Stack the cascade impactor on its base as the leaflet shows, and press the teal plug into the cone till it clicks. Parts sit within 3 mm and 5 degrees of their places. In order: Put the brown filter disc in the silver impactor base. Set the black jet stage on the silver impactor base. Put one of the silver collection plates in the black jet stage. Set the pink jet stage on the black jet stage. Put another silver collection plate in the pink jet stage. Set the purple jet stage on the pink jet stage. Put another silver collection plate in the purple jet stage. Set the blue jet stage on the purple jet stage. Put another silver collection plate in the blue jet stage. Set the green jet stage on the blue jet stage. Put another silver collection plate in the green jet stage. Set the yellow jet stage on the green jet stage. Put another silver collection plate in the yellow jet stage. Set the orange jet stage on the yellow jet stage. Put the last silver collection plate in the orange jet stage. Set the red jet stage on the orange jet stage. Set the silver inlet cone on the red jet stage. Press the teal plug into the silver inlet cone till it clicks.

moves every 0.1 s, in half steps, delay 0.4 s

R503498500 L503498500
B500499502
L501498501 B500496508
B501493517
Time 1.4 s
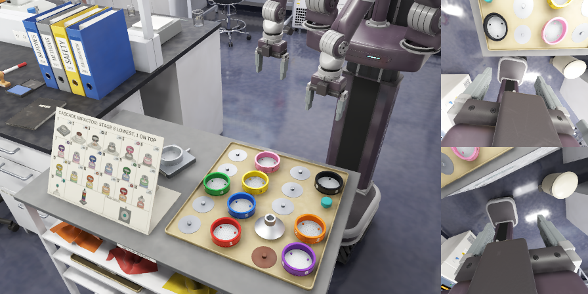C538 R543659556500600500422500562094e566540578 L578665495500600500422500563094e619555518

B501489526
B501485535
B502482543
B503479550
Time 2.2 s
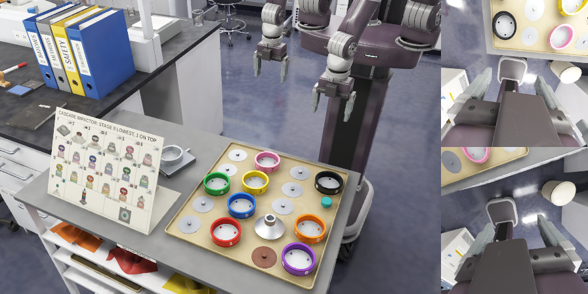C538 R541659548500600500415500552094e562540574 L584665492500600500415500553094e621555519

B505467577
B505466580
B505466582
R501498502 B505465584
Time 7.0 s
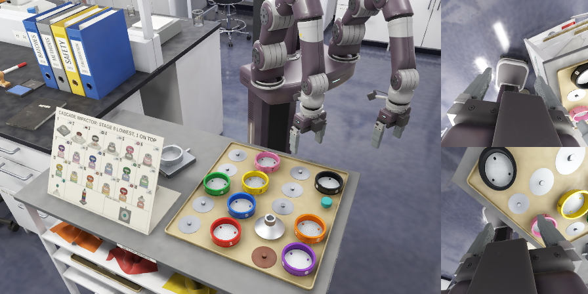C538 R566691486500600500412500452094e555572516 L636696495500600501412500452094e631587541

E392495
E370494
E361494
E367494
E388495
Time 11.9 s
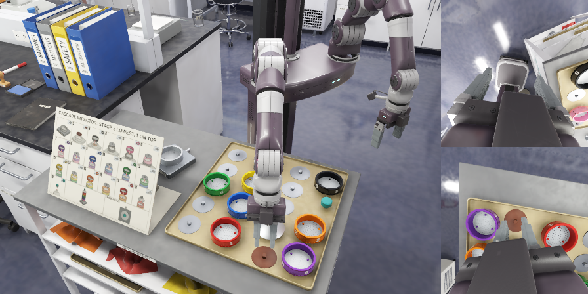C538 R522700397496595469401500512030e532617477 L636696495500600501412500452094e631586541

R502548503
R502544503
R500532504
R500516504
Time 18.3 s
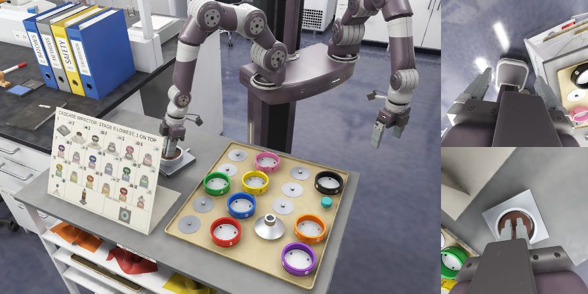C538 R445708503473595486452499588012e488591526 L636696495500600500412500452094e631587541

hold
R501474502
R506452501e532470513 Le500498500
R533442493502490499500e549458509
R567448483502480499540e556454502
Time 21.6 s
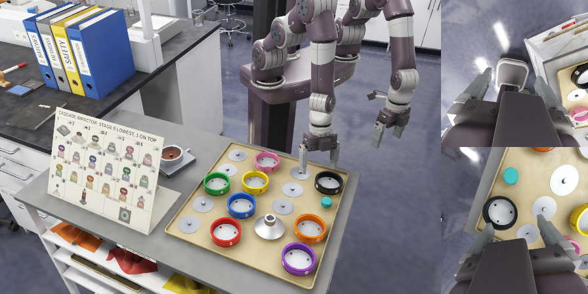C538 R576701468504597477402499479094e563580502 L636696495500600500412500452094e631586541

hold
hold
hold
hold
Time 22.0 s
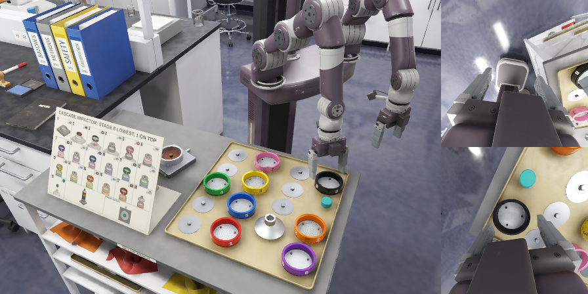C538 R583705466506597478404500474094e568584500 L636696495500600500412500452094e631587541

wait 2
R506500498
R513504494
R511516495
R507530496
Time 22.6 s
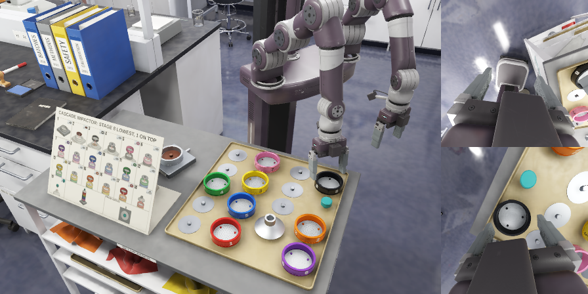C538 R583705465507597478404501474094e568584500 L636696495500600501412500452094e631587541

R502534499
R501528502497498499500
R499516506
R499502503497500499500
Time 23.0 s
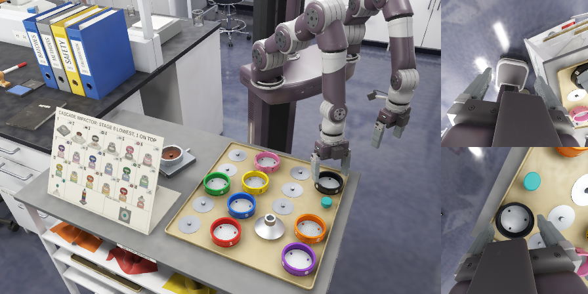C538 R585708464507597478404501474094e569586499 L636696495500600500412500452094e631587541

Le500492486
hold
hold
R499500503500500500486
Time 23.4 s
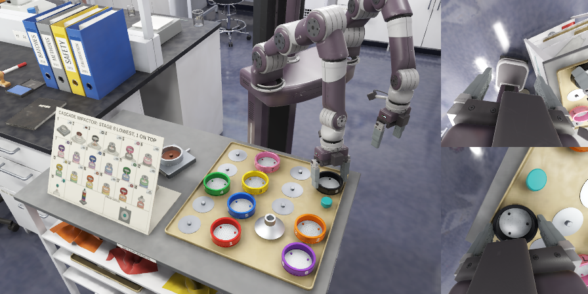C538 R585713464506597479404500473094e570592497 L636696495500600500412500452094e630588543

hold
hold
hold
R499494503
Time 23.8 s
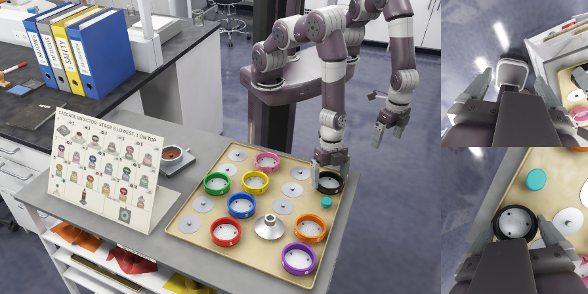C538 R585713464506597478404500473094e570592498 L636696495500600501412500452094e631586541

R499480503
R499464503
R499460506e495466508
R499460506e498482504 Le500504500
R500460504503500501500e492474514
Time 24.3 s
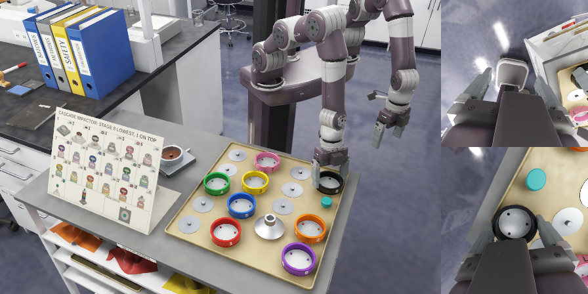C538 R585713464506597478404500473089e570592498 L636696495500600501412500452094e631586541

R500464507
R503470505
hold
hold
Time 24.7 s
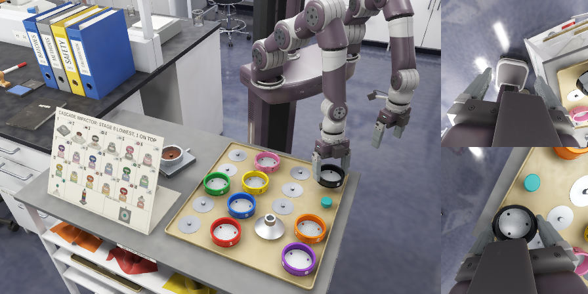C538 R585705464506597478404500473089e569585500 L636696495500600501412500452094e631586541

hold
hold
hold
R499496506
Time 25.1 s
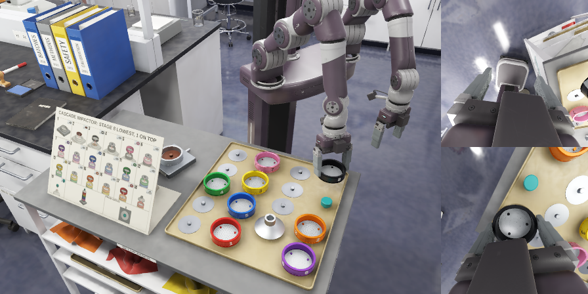C538 R585700464506597478404500473089e568582503 L636696495500600500412500452094e631587542

R497496507
R499496506
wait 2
R475494509499506498500
R452492514497514499500
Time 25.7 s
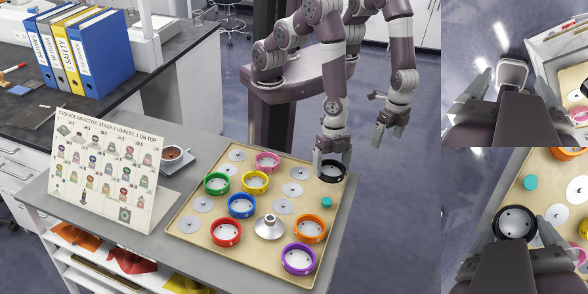C538 R584701464506597478404500473089e568582503 L636696495500600501412500452094e631587542

R444492517498516501500
R449494516497514502500e478492502
R453494516496514500500e478492502
R453494516497516499500e472494501
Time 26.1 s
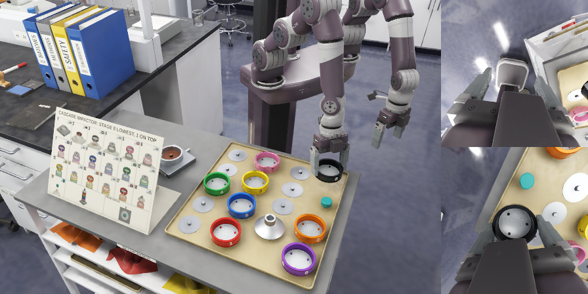C538 R583700465506597478403501475089e566581503 L636696495500600501412500452094e631587542

R436494522499520498500e464492506
R414492529500524500500
R397492535498528501500
R392492538498532501500
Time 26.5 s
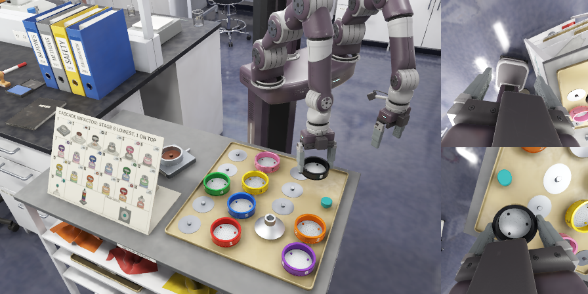C538 R571700468504597477401500486089e561579503 L636696495500600501412500452094e631587541

R392492538499532503500
R392492538501532502500
R390494536501532502500
R390492536499532503500
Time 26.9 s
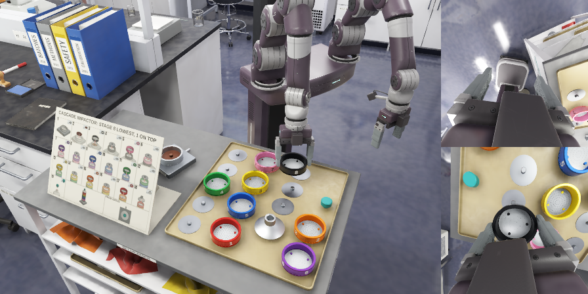C538 R551698473499597477400501505089e550576507 L636696495500600501412500452094e631587542

R393492537499532503500
R393492537499532503500
R393494537499532503500e444502524 Le500498500
R392492535499532503500e442502518
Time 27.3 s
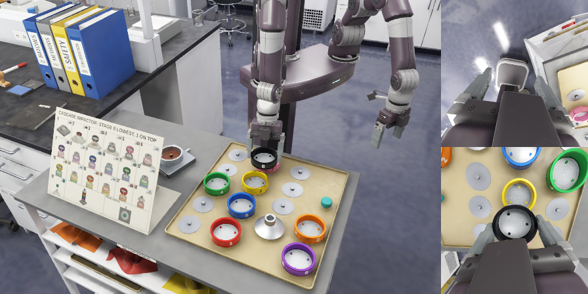C538 R528697481494597478404500528089e536575514 L636696495500600501412500452094e631587542

R392492535501532502500e436498507 Le500500496
R391492534501532502500
R402494532499528503500
R422492526500522504500
